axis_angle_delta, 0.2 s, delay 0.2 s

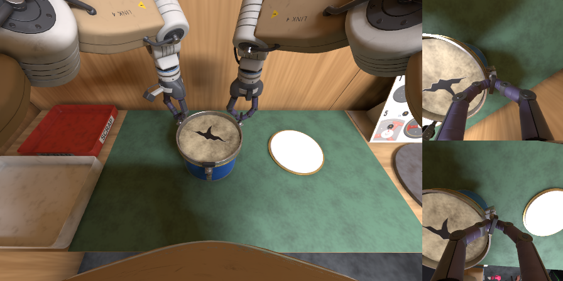R 495 -100 174, 0 -1 -100, 7 -100 1, 0, tips 0 -9 144, 0 8 145. L 497 112 178, 0 0 -100, 62 78 0, 1, tips 0 9 144, 0 -9 145. Base. Head 0 53. Camera 96 0 580, 59 0 -80, 0 -100 0

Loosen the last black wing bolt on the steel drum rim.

right position: 0.0 0.1 0.1; rotation: 0.02 0.00 1.00 22.8; gripper: 0.0; thumb: 0.0 3.7 -2.8; index: 0.0 -4.9 -4.6
left position: 0.1 -0.1 0.1; rotation: 0.00 -0.01 1.00 52.0; gripper: 0.0; thumb: 0.0 -3.6 -2.8; index: 0.0 4.9 -4.6
base: 0.0 0.0 0.0
head: 0.2 0.0
